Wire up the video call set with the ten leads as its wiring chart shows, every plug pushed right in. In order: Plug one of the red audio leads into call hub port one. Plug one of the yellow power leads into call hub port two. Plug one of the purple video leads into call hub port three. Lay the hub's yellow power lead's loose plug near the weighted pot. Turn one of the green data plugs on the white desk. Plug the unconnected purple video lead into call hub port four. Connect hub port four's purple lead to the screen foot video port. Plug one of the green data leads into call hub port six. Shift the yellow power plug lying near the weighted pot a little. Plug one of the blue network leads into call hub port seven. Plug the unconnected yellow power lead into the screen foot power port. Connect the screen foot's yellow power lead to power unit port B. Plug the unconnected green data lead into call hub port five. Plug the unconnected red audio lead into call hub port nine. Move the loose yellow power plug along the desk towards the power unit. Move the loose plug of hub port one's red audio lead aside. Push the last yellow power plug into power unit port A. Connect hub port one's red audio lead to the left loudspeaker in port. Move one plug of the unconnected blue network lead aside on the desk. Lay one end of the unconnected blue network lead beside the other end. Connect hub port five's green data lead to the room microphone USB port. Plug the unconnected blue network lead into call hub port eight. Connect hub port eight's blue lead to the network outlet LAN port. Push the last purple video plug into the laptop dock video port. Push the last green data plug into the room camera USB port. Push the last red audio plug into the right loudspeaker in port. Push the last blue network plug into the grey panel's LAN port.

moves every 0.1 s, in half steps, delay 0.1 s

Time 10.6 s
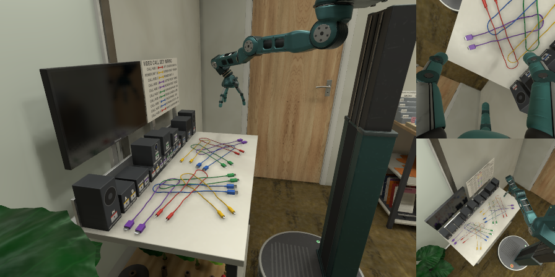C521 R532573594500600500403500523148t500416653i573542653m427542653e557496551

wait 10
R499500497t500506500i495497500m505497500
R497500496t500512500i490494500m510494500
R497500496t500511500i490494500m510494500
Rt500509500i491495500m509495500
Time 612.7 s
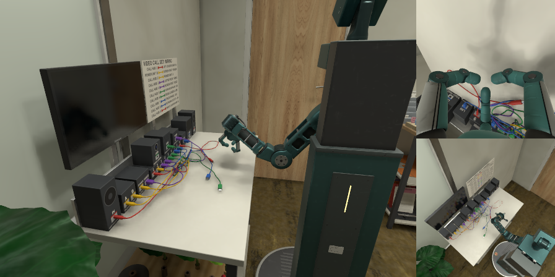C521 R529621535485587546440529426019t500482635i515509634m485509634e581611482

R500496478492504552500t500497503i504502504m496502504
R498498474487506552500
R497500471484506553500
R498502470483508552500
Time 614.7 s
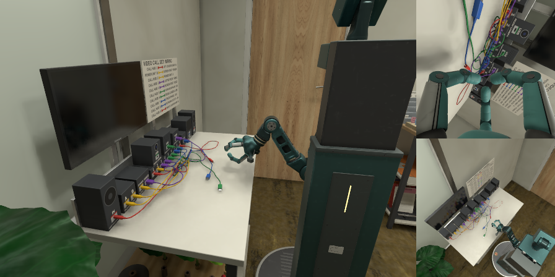C521 R521612500410534528473408527021t500481636i516509636m484509636e610624476

R492514467450516506500
R492514467450514501500
R491510469449514499500
R490504470451514495500
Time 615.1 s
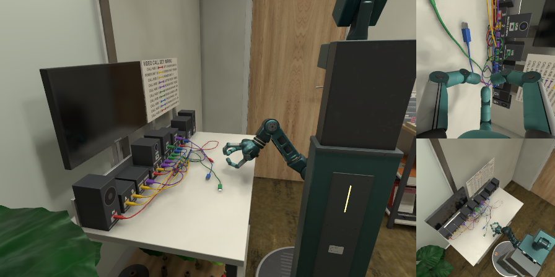C521 R519615492412541525482424563021t500481636i516509636m484509636e611624475

R491502469450512492500
R491500469450510488500
R491498469449510485500
R491500469449510481500
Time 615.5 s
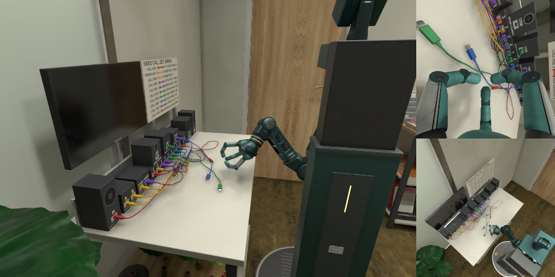C521 R517616485417554515487455588021t500481636i516509636m484509636e607623477

R490502470451508477500
R489500472453506474500
R491500473455504470500
R491502473456504467500
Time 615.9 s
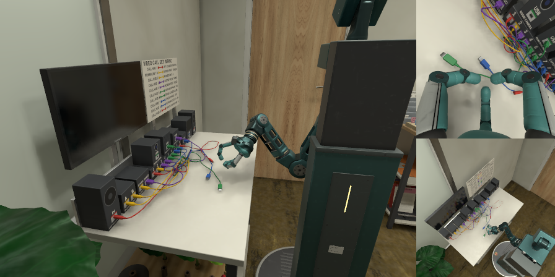C521 R515616478428570497489492599021t500481636i516509636m484509636e599621481

R490502475458502463500
R489502477459502461500
R490502479462500460500
R491502482465498459500
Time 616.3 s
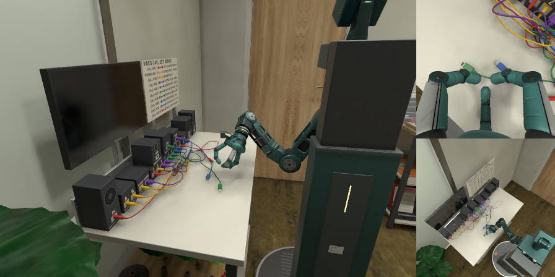C521 R514617472449582474494527596021t500481636i516509636m484509636e590616485

R492504485467498459500
R492506485468498457500
R493518487473498461500
R496532491481500470500
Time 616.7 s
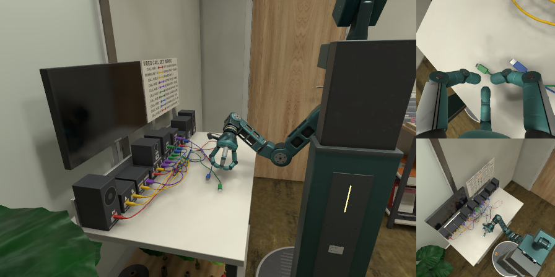C521 R513618467477584451506551586021t500481636i516509636m484509636e581610489

R498536495489500483500
R499532497495500493500
R500518500
R500506500502500501500
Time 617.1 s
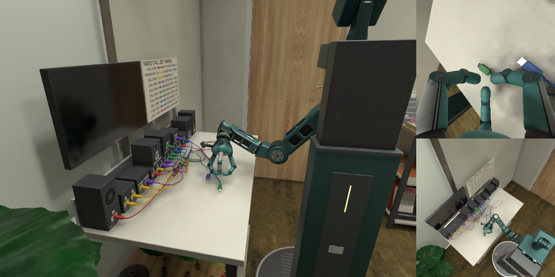C521 R512625465490581442514558580021t500481636i516509636m484509636e579609490

hold
hold
R500508491500494500500
R499518484500488500500
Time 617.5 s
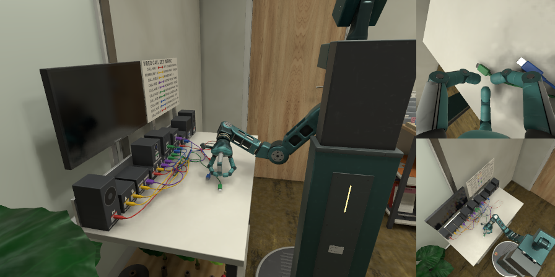C521 R512626465490581443514558580021t500481636i516509636m484509636e579609489

R497526480500486500500
R497530480500488500500
R499526488
R501516498t500503500i498499500m502499500
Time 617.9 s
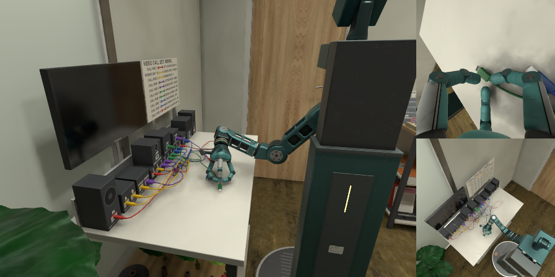C521 R512631461496581442506558581021t500481636i516509636m484509636e577607488

R502508501t500506500i496498500m504498500
R500504500i496498500m504498500
R499504497t500504500i496498500m504498500
Rt500504500i496498500m504498500
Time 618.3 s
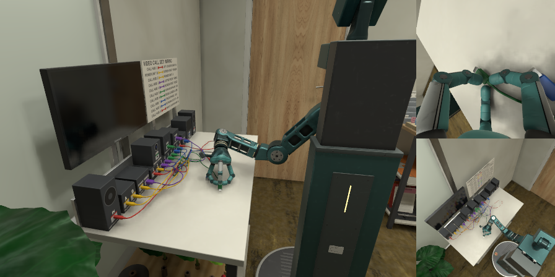C521 R512633461496581442506558581013t500486636i513508636m487508636e577608488

R500502496500498500500t500504500i496498500m504498500
R501502494t500504500i501500500m499500500
R499502493500500500500t500501498i497498497m503498497
Rt500504496i492495493m507496494
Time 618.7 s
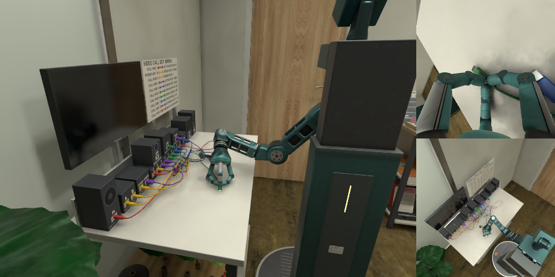C521 R512634461496582442505558581006t500490637i511506637m490506637e577608487

Rt500501498i494497496m505497497
R501502498t500501499m505497497
Ri494496496
Rt500501500m506496496
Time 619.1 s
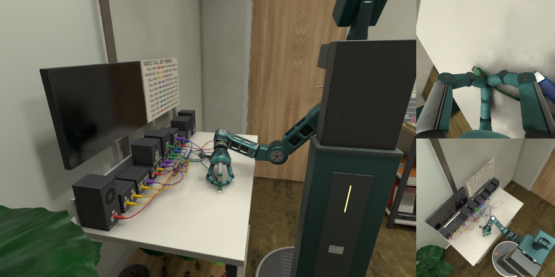C521 R512634460496582442505558581005t500492634i511506636m490506636e577608487

Rt500502500i493496496m506496496
Rt500503499i493496495m507496495
R500500500i492495494m508495494
Rt500503498i491495493m509495493
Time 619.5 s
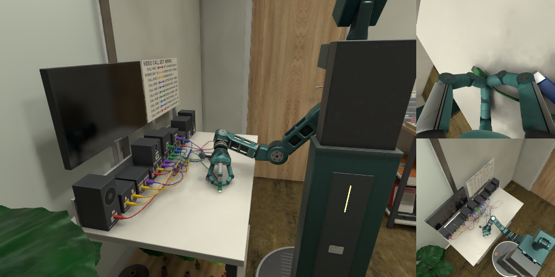C521 R512634460496582442505558581002t500493634i509505636m491505636e577608487

Rt500504498i490494493m510494493
Ri489494492m511494492
Rt500504498
Rt500505497i488493490m512493490
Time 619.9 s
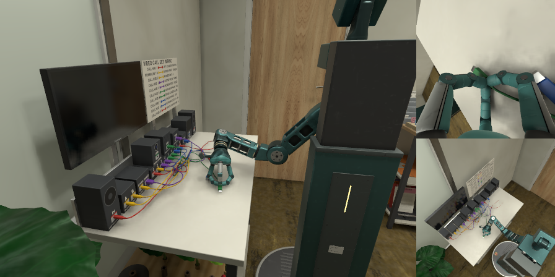C521 R512634460496582442506558581001t500494633i509505636m491505636e577608487

R501502498t500506497i487493490m513493490
Rt500506496i486492489m513492489
hold
Rt500507495i485491487m515491487
hold
Rt500508494i484491486m516491486
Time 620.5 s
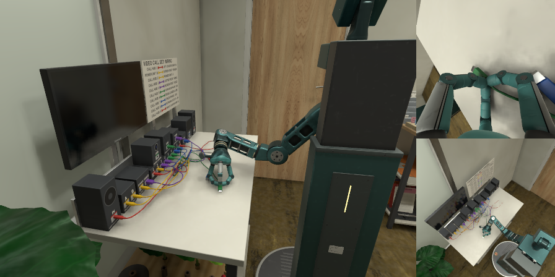C521 R512634460496582442505558581001t500495634i509505637m491505637e577608487

R499500497i483490485m517490485
R501492498
R501482498
R500468500
R494458504500504500500
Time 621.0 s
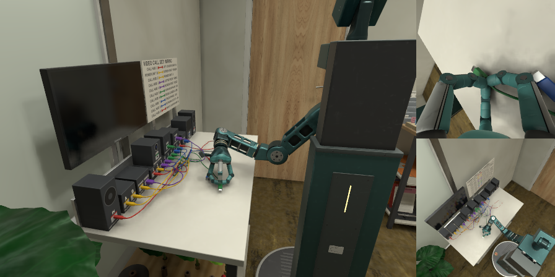C521 R512631460496582442506558581001t500495633i509505637m491505637e577608487

R483454511499514502500
R472456519499526502500
R461460527498538499500
R454464533498544499500
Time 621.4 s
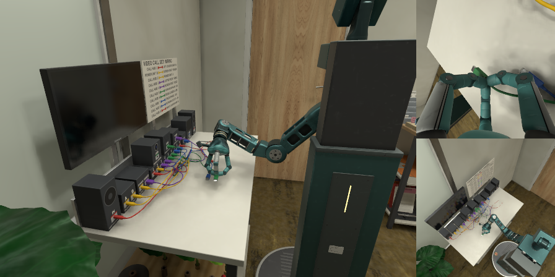C521 R507621463487581443517558580001t500495633i509505637m491505637e576607488

R454468533500544500500
R459474528502540501500
R469482520501530503500
R480488512499518502500
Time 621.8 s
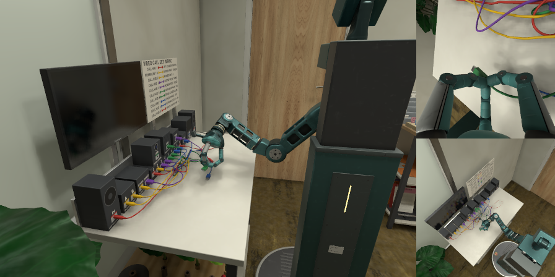C521 R497615470471581450541558571001t500495633i509505637m491505637e576607490

R491494504500508500500
R499498502
hold
hold
hold
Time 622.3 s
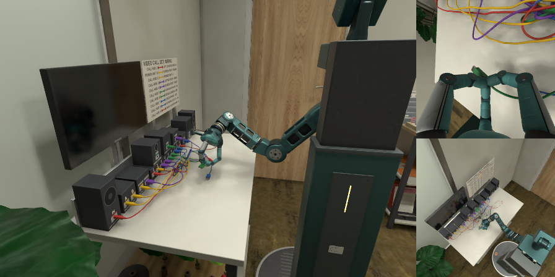C521 R495614471468581451544558568001t500495633i509505637m491505637e576607490

B499500500
R501500503 B498500500
R501500507 B497500500
R502500510 B496500500
R503500511 B494500500
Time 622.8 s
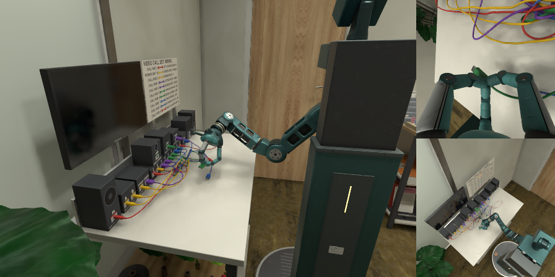C521 R495614471468581451544558568001t500495633i509505637m491505637e576607490

R503500513 B493500500
R503500515 B492500500
R505500516 B491500500
R506500519 B490500500
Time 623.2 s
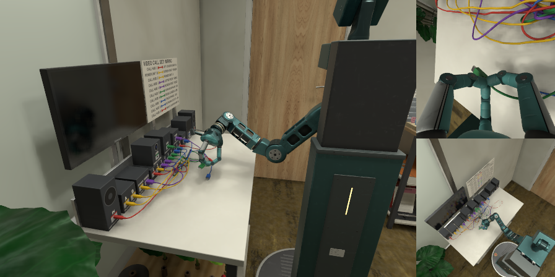C521 R495614471468581451544558568001t500495633i509505637m491505637e576606488

R504500522 B489500500
R504500522 B488500500
R506498523 B488500500
R507500526 B487500500
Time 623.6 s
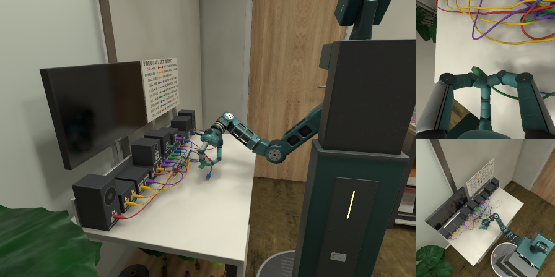C521 R495614471468581451544558568001t500495633i509505637m491505637e575606486

R506500528 B486500500
R506500528 B485500500
R506500528 B484500499
R507500530 B484500499
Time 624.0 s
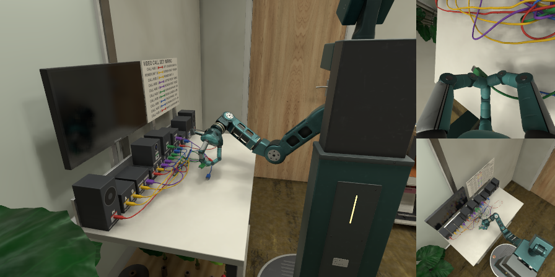C521 R495614471468581451544558568001t500495633i509505637m491505637e574605483

R508500533 B484500500
R508500533 B484500500
R508500533 B483500500
R509500531 B483500500
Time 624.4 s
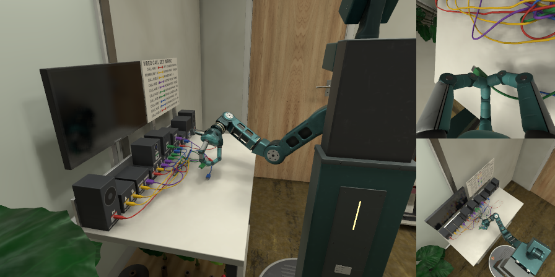C521 R495614471468581451544558568001t500495633i509505637m491505637e573604480

R507498530 B483500500
R506498532 B483500500
R508500533 B483500500
R509500531 B484500500
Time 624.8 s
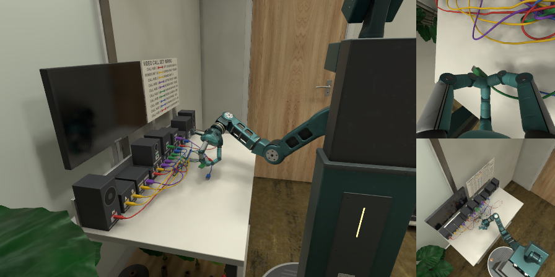C521 R495614471468581451544558568001t500495633i509505637m491505637e571602476

R507500530 B484500500
R507500530 B485500500
R507500530 B485500500
R508500529 B485500500
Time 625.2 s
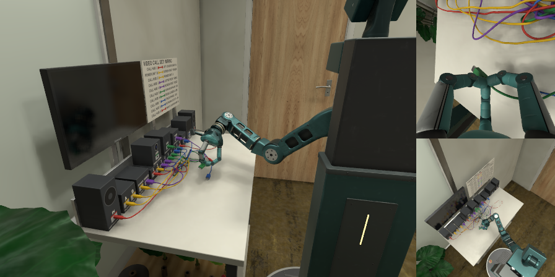C521 R495614471468581451544558568001t500495633i509505637m491505637e570600473

R507500526 B486500500
R505500525 B487500500
R505498525 B488500499
R504500522 B489500499
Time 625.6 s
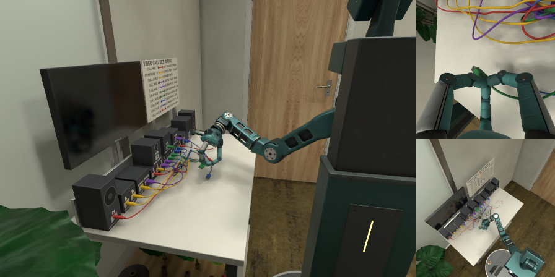C521 R495614471468581451544558568001t500495633i509505637m491505637e569598470

R505500521 B490500500
R506500519 B490500500
R503500515 B491500500
R503500513 B493500500
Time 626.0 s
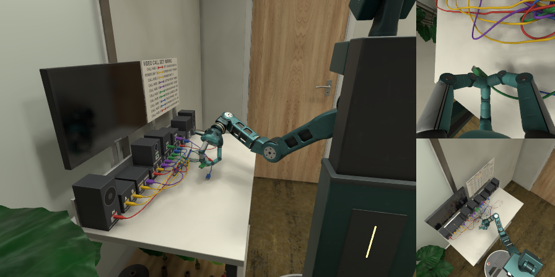C521 R495614471468581451544558568001t500495633i509505637m491505637e568596469

R503500513 B494500500
R503500513 B495500500
R503498508 B496500500
R502498505 B497500500
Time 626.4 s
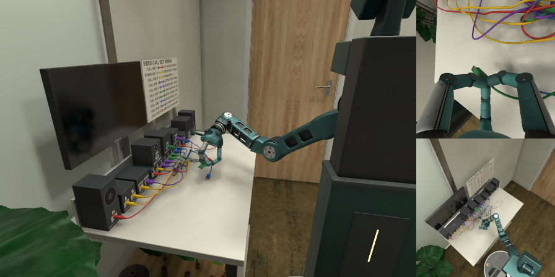C521 R495614471468581451545558568001t500495633i509505637m491505637e568595467

hold
hold
hold
R494494504500508500500
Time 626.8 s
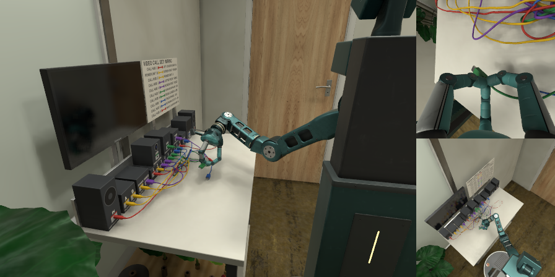C521 R495614471468581451545558568001t500495633i509505637m491505637e567595467

R487488504499518502500
R476482508499532502500
R466478514499544502500
R461478516499552502500
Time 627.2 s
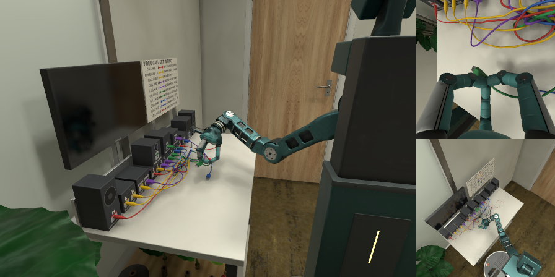C521 R492611473461581456553559561001t500495633i509505637m491505637e569597466

R458480517498554504500
R456484516500554504500
R457490514501554503500
R459496515499554502500
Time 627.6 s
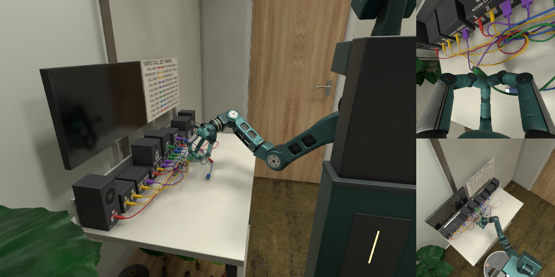C521 R482607477446580474572560536001t500495633i509505637m491505637e570602460

R459500515498554504500
R457508514500554504500
R457512514501552503500
R452514514501546503500
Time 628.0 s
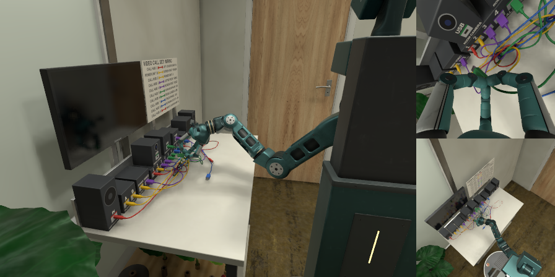C521 R473607481438579497579562504001t500495633i509505637m491505637e569606452

R448516514501536503500
R446518513502522501500
R449518512
R461514510
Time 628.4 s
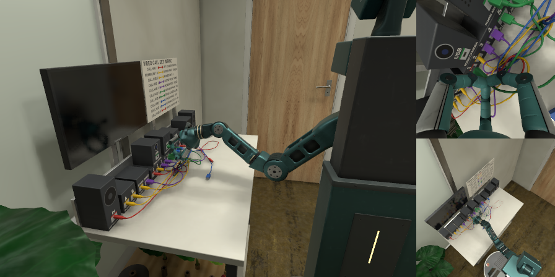C521 R462610484439578513576563483001t500495633i509505637m491505637e564604447

R477510506
R489504503
hold
R500500500500502500500
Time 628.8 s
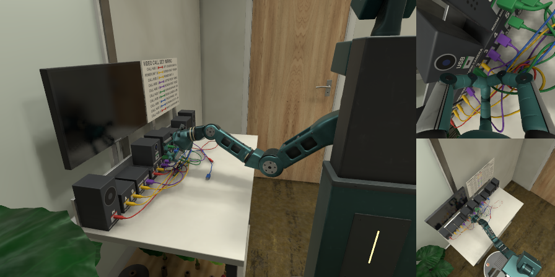C521 R456612486439578514576563483001t500495633i509505637m491505637e560600448

hold
hold
R492498503495504504500
R482496504491508509500
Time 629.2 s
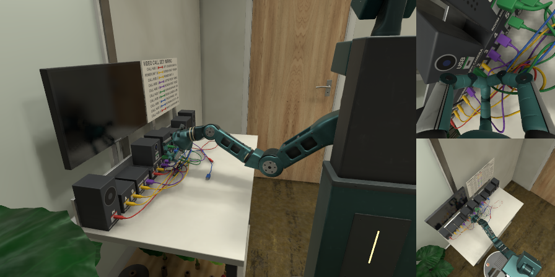C521 R455612486439578515576563482001t500495633i509505637m491505637e560600448

R485496503
R490500502
R494502499
R496502498
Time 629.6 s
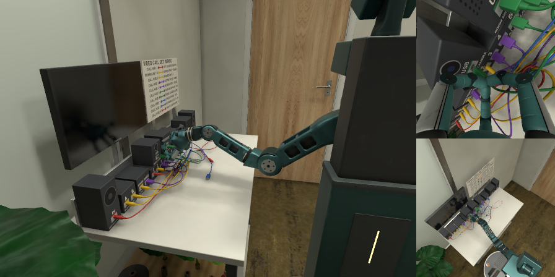C521 R452612487437576514573565477001t500495633i509505637m491505637e559599448

R496504498
R496504500
R493500501
R492496503
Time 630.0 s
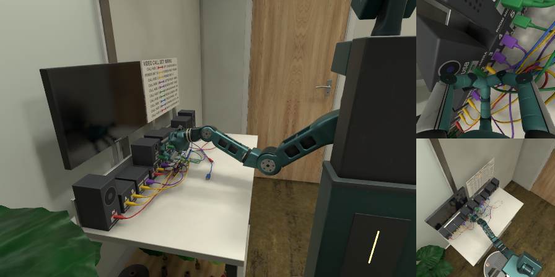C521 R451613487437576514573565477001t500495633i509505637m491505637e558599448

hold
hold
hold
Rt500511492i481489482m519489482
Ri480489481m520489481
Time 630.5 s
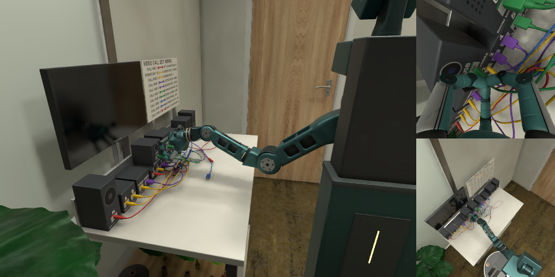C521 R451612487437576514573565477001t500495633i509505637m491505637e558598448

R494498504
R489498503
R485498503
R482498504
R480498503
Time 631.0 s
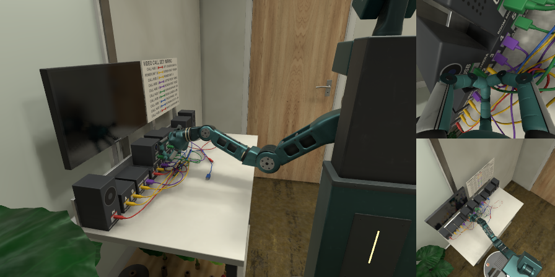C521 R450613487437576513573564477001t500495633i509505637m491505637e557597448

R478498504
R480500503
hold
hold
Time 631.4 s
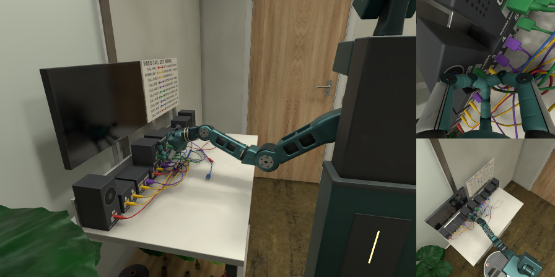C521 R449612487437576513573564477001t500495633i509505637m491505637e556596449

R490498502
R496498500t500505496i486492487m514492487
Rt500494500i497498495m503498495
R496498500t500487503i506503499m494503499
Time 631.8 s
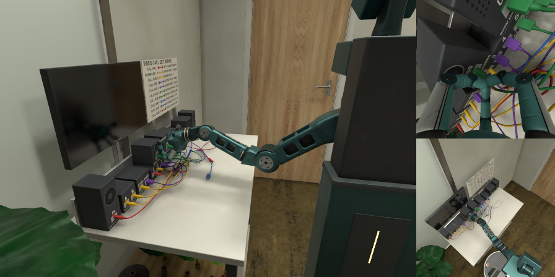C521 R449612487437576514573565477001t500495633i509505637m491505636e556596449

Rt500486504i508504500m492504500
Ri508505502m492505502
Rt500497501i504502501
R502500501m499501501
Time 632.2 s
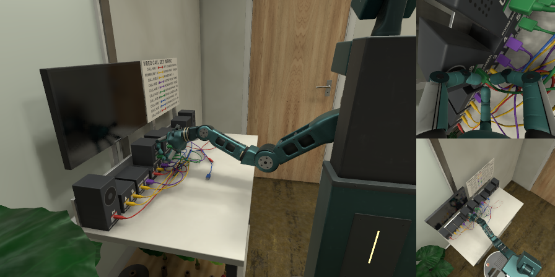C521 R449612487436576514573565477021t500482636i517510636m483510636e556596449

R504496500i499500500
R507492499t500499501m501499500
R521484495
R538474492500498500500
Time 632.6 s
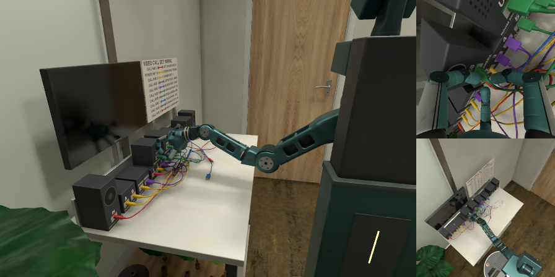C521 R450611487436576514573565477022t500481637i517510636m483510637e557597448

R556472488500494500500
R570474486500492500500
R576476483498490499500
R573478484498490499500
